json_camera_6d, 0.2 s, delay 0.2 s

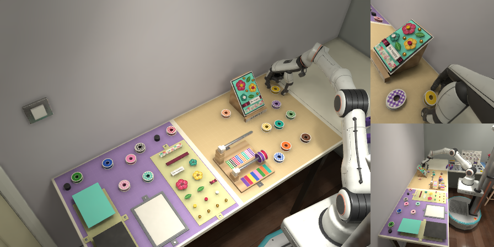R 462 -179 1875, -5 70 71, -82 -44 37, 37, tips 22 25 177, 22 105 178, 9 62 105, -14 57 92, -31 57 81. Base. Camera 2147, 0 -64 -77
{"arm": {"position": [0.462, -0.179, 1.875], "rotation": [-0.572, 0.562, -0.598, -0.819, -0.439, 0.370], "gripper": 0.037, "thumb": [0.022, 0.025, 0.177], "index": [0.022, 0.105, 0.178], "middle": [0.009, 0.062, 0.105], "ring": [-0.014, 0.057, 0.092], "little": [-0.031, 0.057, 0.081]}, "base": [0.000, 0.000, 0.000]}

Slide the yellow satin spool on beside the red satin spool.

{"arm": {"position": [0.460, -0.177, 1.873], "rotation": [-0.561, 0.751, -0.348, -0.819, -0.442, 0.366], "gripper": 0.035, "thumb": [0.021, 0.028, 0.176], "index": [0.022, 0.105, 0.177], "middle": [0.009, 0.062, 0.105], "ring": [-0.014, 0.057, 0.094], "little": [-0.030, 0.056, 0.084]}, "base": [0.000, 0.000, 0.000]}
